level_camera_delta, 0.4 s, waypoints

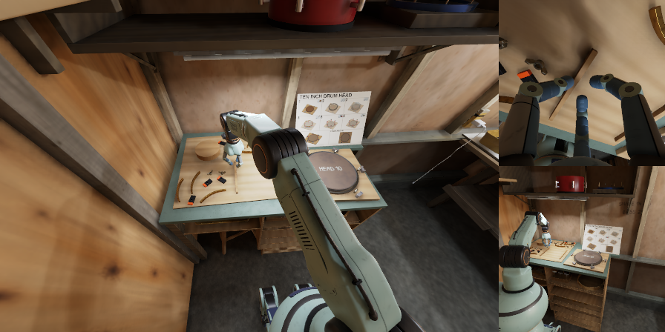R -72 643 563, 1 100 -1, 99 0 12, 27, tips 0 -21 147, 19 10 147, -18 11 146. Base. Head -5 50. Camera 707, 0 77 64, 100 0 0

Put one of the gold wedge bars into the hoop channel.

R499539500500501500501t500500500i500500500m500500500 E500500
